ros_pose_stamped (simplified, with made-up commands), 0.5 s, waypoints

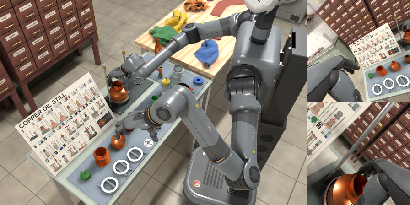R 669 31 890, -1 -4 -100, 99 -11 -1, 77, tips 17 -1 123, 28 94 125, 6 93 124, -13 42 60. L 369 481 1180, 0 0 -100, -100 0 0, 96, tips 17 13 122, 29 -106 123, 6 -107 125, -18 -107 121. Base. Camera 141 992 1956, 22 -63 -74, -95 -32 0
right_pose: {position: {x: 0.6692, y: 0.0306, z: 0.8902}, orientation: {x: 0.746, y: 0.666, z: -0.016, w: 0.010}}
right_gripper: {position: 0.0772}
right_thumb: {thumb_x: 0.0169, thumb_y: -0.0006, thumb_z: 0.1233}
right_index: {index_x: 0.0279, index_y: 0.0937, index_z: 0.1247}
right_middle: {middle_x: 0.0056, middle_y: 0.0926, middle_z: 0.1243}
right_ring: {ring_x: -0.0134, ring_y: 0.0419, ring_z: 0.0597}
left_pose: {position: {x: 0.3692, y: 0.4814, z: 1.1802}, orientation: {x: -0.707, y: 0.707, z: 0.000, w: 0.000}}
left_gripper: {position: 0.0960}
left_thumb: {thumb_x: 0.0169, thumb_y: 0.0127, thumb_z: 0.1219}
left_index: {index_x: 0.0291, index_y: -0.1061, index_z: 0.1235}
left_middle: {middle_x: 0.0056, middle_y: -0.1070, middle_z: 0.1246}
left_ring: {ring_x: -0.0180, ring_y: -0.1070, ring_z: 0.1210}
base: {forward: 0.0000, left: 0.0000, turn_left: 0.000}

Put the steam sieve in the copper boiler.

right_pose: {position: {x: 0.6695, y: 0.0307, z: 0.9002}, orientation: {x: 0.746, y: 0.666, z: -0.017, w: 0.010}}
right_gripper: {position: 0.0791}
right_thumb: {thumb_x: 0.0170, thumb_y: -0.0017, thumb_z: 0.1233}
right_index: {index_x: 0.0279, index_y: 0.0950, index_z: 0.1246}
right_middle: {middle_x: 0.0056, middle_y: 0.0953, middle_z: 0.1246}
right_ring: {ring_x: -0.0133, ring_y: 0.0406, ring_z: 0.0661}
left_pose: {position: {x: 0.3693, y: 0.4813, z: 1.1803}, orientation: {x: -0.707, y: 0.707, z: 0.000, w: 0.000}}
